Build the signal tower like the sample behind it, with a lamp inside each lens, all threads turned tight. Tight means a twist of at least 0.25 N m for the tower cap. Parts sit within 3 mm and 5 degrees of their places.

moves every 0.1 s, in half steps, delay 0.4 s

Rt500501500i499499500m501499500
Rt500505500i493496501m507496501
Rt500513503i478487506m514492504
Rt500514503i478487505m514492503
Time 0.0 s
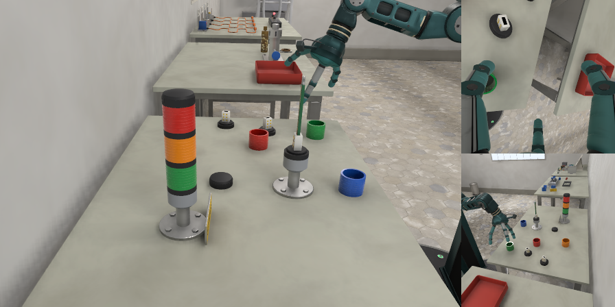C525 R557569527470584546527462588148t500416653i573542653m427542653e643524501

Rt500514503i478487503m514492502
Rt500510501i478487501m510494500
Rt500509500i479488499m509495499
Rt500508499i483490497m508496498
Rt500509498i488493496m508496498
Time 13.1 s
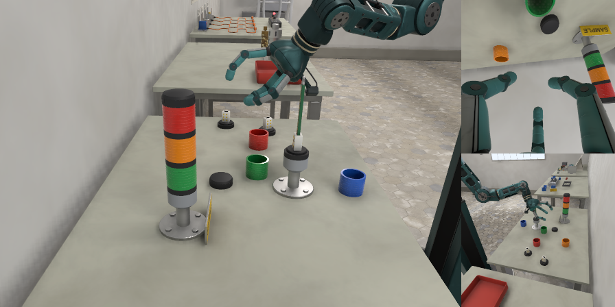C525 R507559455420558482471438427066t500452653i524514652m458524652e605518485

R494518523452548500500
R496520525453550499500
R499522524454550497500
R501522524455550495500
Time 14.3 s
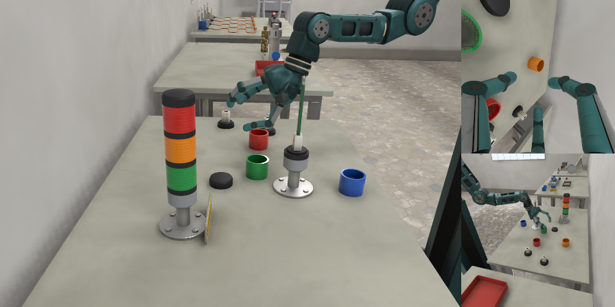C525 R506573469424561520459429558066t500452653i524514652m458524652e605519491

R519526502458550482500
R518524499458550482500
R518520496458550482500
R521520493458548479500
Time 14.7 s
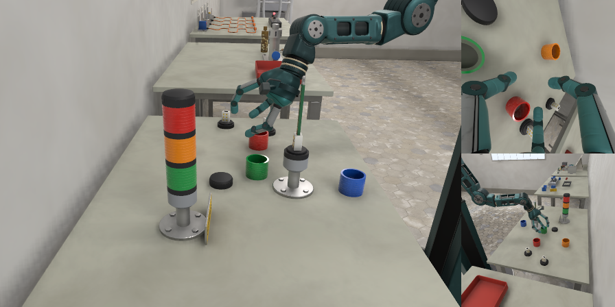C525 R510579472439575525482456588066t500452653i524514652m458524652e604519492

R519518489458548479500
R516512487456548478500
R515510484456548478500
R514508483456546478500
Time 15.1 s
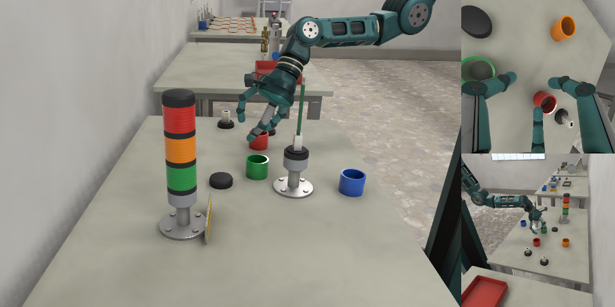C525 R515584470459589518512486598066t500452653i524514652m458524652e604519494

R512506479457546477500
R509500479456546475500
R505496478455546477500
R500494480455546477500
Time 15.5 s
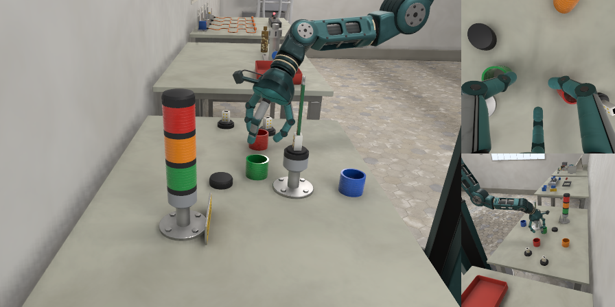C525 R518587466476597499546512588066t500452653i524514652m458524652e603519496

R498494480456544475500
R495492483459542478500
R493496487462538480500
R493502489471528485500
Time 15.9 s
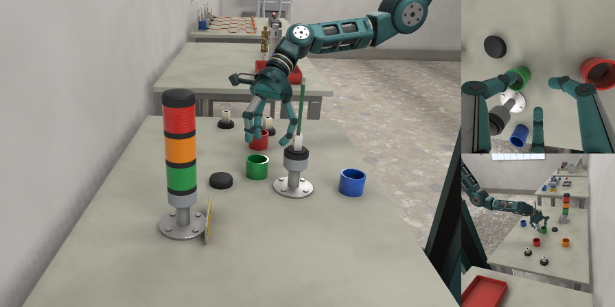C525 R520587461488595472575527560066t500452653i524514652m458524652e603519497

R493504492482518491500
R497504498491510495500
hold
R500500500
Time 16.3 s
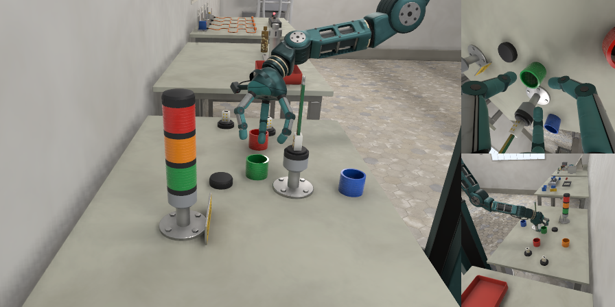C525 R518585457490586449591528530066t500452653i524514652m458524652e602518498

hold
R501502498
R498514493
R496530486502498501500
R495540481
R495546481
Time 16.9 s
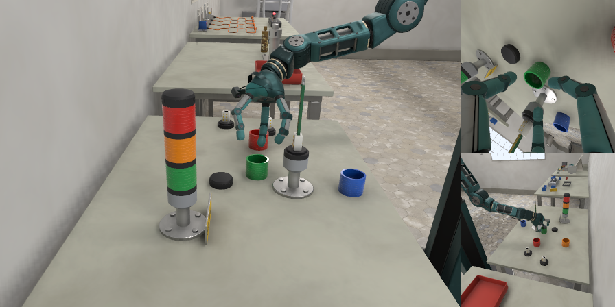C525 R518586457490584446593527524066t500452653i524514652m458524652e602518498

R495540483
R496530489
R499516494
hold
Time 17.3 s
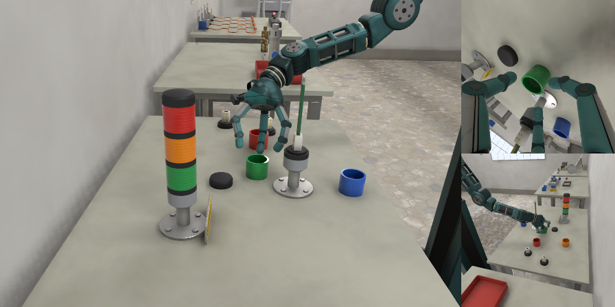C525 R517592454490584447593527525066t500452653i524514652m458524652e595515496

hold
hold
Rt500511500m510494500
Rt500513500m512493500
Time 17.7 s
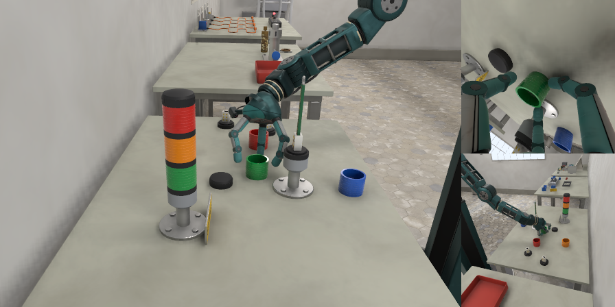C525 R517598452490584447593527525066t500452653i524514652m458524652e589512495

hold
hold
R500500500t500504499m504498500
Rt500506499m506497500
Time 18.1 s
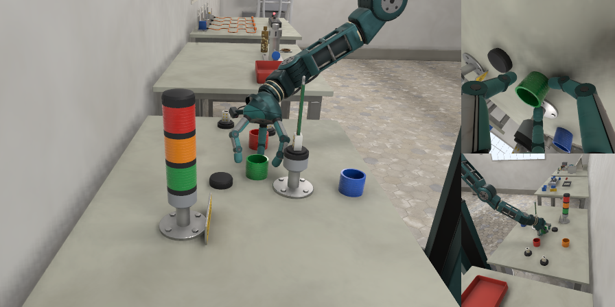C525 R517598452490584447593527525060t500457653i524514652m462522652e589512495

Rt500508498m508496499
Rt500509498m510494499
Rt500510498m511493498
Rm513492496
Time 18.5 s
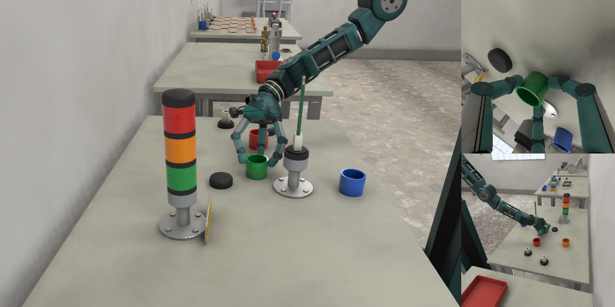C525 R517598452490584447593527525051t500463653i524514652m468519653e589511495

hold
hold
R501484498
R501464496499498502500
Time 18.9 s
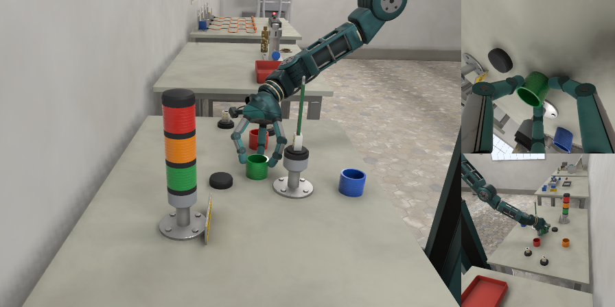C525 R517598452490584447593527525050t500465653i524514652m468519654e589511495

R505438491499494502500
R506418489499490502500
R503400487499488502500
R496384482499484502500
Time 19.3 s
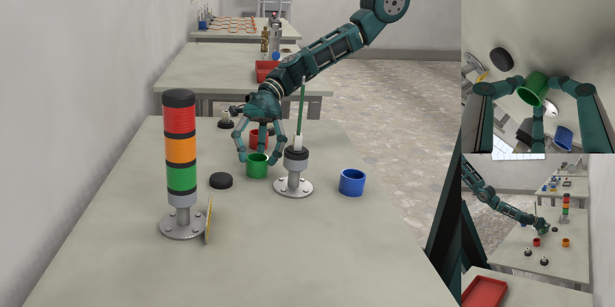C525 R517594451490584447593528526050t500465653i524514652m468518653e593514495

R493378479499482502500
R492376481499480502500
R500376480497478500500
R512378479499476502500
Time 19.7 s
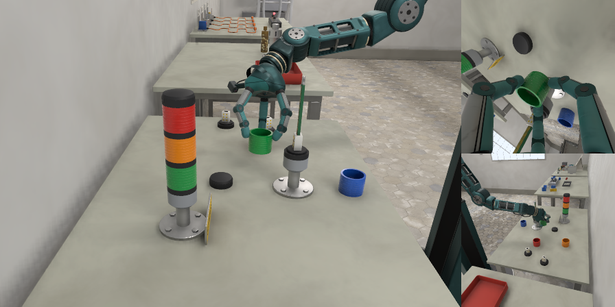C525 R517574448493584445589529534050t500465653i524514652m468518653e601518496

R527384475499472502500
R542398472500470500500
R557428473501470498500
R561458474502472497500
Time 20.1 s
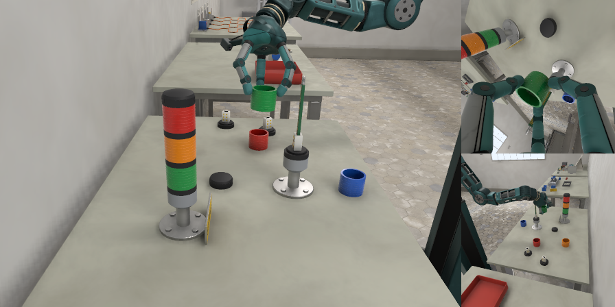C525 R518548444501583445583531547050t500465653i524514652m468518653e596516495

R550486481502480494500
R533504488502488494500
R517508495
hold
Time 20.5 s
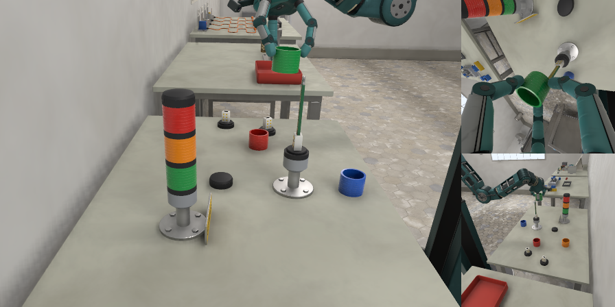C525 R529532439512584447571530564050t500465653i524514652m468518653e594514493

hold
hold
R500516500498498499500
R502532501
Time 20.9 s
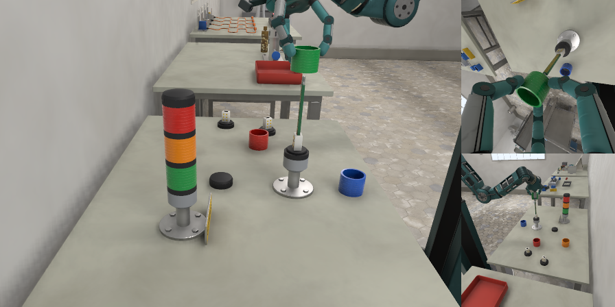C525 R533533437517584449568527568050t500465653i524514652m468518653e595515492

R502546501
R500556500
R500570500
R500582500
R502588501
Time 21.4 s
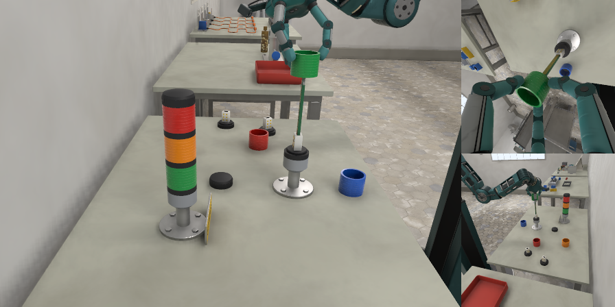C525 R533537437518584448568527568050t500465653i524514652m468518653e596515493

R500588500
R500584500
R500578500
R500560500
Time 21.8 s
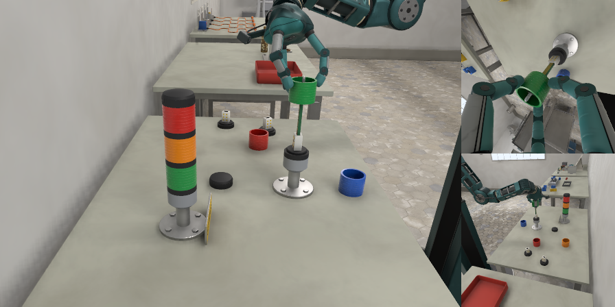C525 R533553437518584448568527568050t500465653i524514652m468518653e599517494

R500540500
R500526500
R500518500
hold
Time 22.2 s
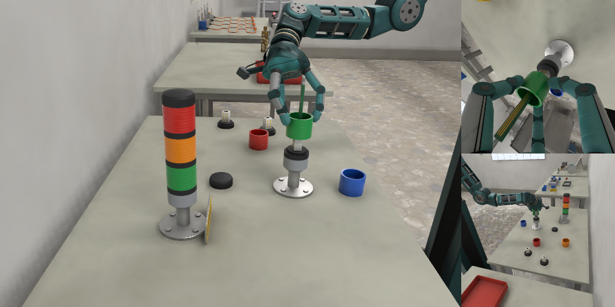C525 R534570437518584448568527568050t500465653i524514652m468518653e598517494

R500502500
hold
hold
Rt500489500i511506500m489506500
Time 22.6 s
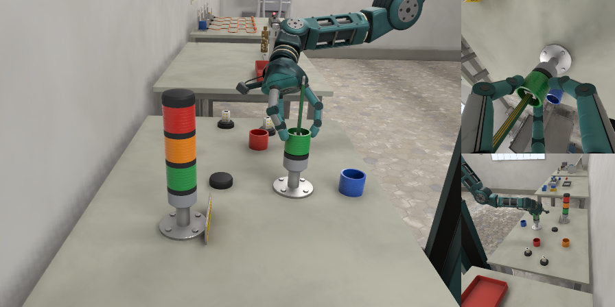C525 R533575437518584448568527568050t500465653i524514652m468518653e598516493

Rt500476498i514508500m484509499
Rt500475498i515508500m483510499
Rt500484498i511506500
Rt500502500m499500500
Rt500510501m505497500
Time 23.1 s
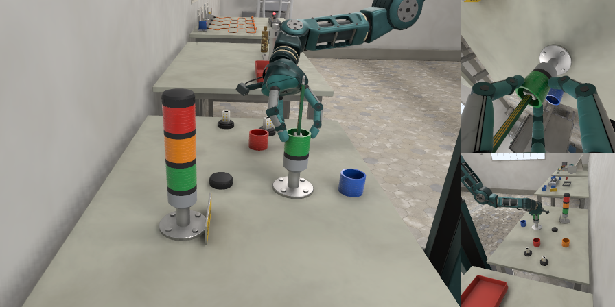C525 R533575437518584448568527568058t500461653i528516653m466520653e598516493

Rt500510501
Rt500506501
hold
hold
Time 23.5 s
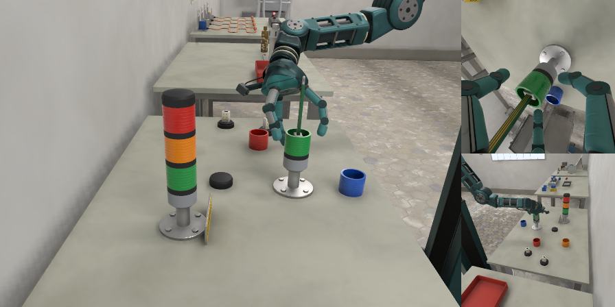C525 R533575437518584448568527568089t500443652i541524653m453527653e598516493

hold
R497486510
R493472522
R486460534502502501500
R478458544503506502500
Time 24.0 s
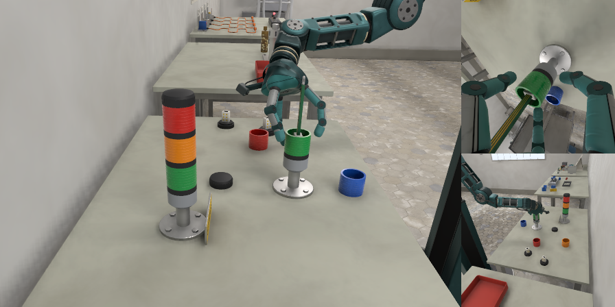C525 R533575437518584448568527568080t500451653i542524653m458524653e598516493

R462470562504520508500
R448486579506534512500
R440494593508542516500
R438496601511544519500
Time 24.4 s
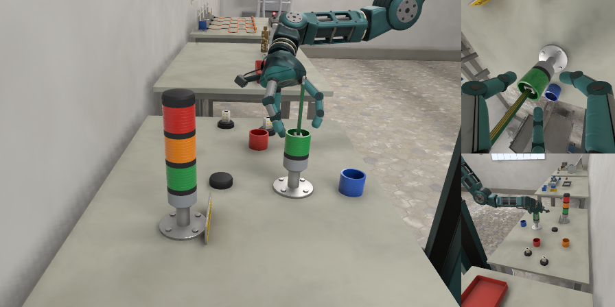C525 R531569442517584449569528567080t500451653i542524653m458524653e598517496

R442494607511546521500
R445490609513546523500
R451488611513544523500
R455484612513542523500
